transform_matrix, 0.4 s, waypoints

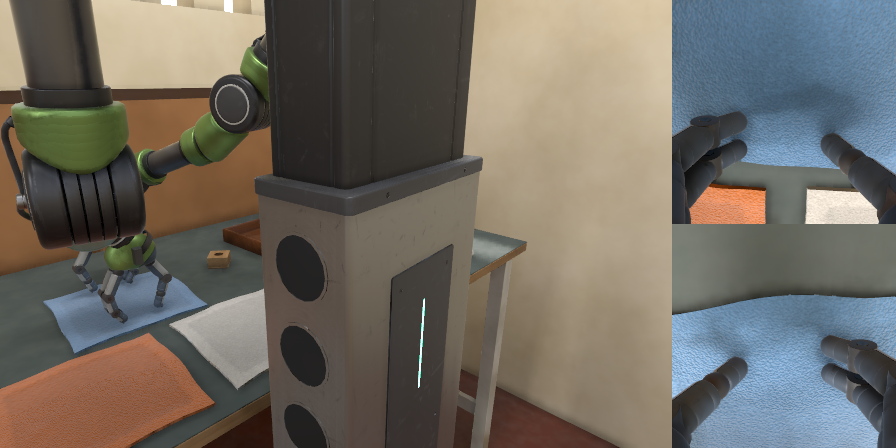R 580 40 29, 0 0 -100, -9 -100 0, 54, tips 0 -36 145, 12 35 147, -12 35 146. L 411 55 30, 0 0 -100, -9 -100 0, 55, tips 0 36 145, 12 -35 147, -12 -35 146. Base. Camera -384 378 448, 63 -71 -31, -75 -66 0
right matrix: 0.996 -0.094 -0.003 0.580 -0.094 -0.996 -0.002 0.040 -0.003 0.002 -1.000 0.029; gripper: 0.054; thumb: 0.000 -0.036 0.145; index: 0.012 0.035 0.147; middle: -0.012 0.035 0.146
left matrix: 0.996 -0.093 0.000 0.411 -0.093 -0.996 0.000 0.055 0.000 0.000 -1.000 0.030; gripper: 0.055; thumb: 0.000 0.036 0.145; index: 0.012 -0.035 0.147; middle: -0.012 -0.035 0.146
base: 0.000 0.000 0.000

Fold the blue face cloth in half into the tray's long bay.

right matrix: 0.996 -0.094 -0.003 0.580 -0.094 -0.996 -0.002 0.041 -0.003 0.002 -1.000 0.018; gripper: 0.055; index: 0.012 0.036 0.147; middle: -0.012 0.035 0.147
left matrix: 0.996 -0.093 0.000 0.411 -0.093 -0.996 0.000 0.056 0.000 0.000 -1.000 0.019; thumb: 0.000 0.037 0.145
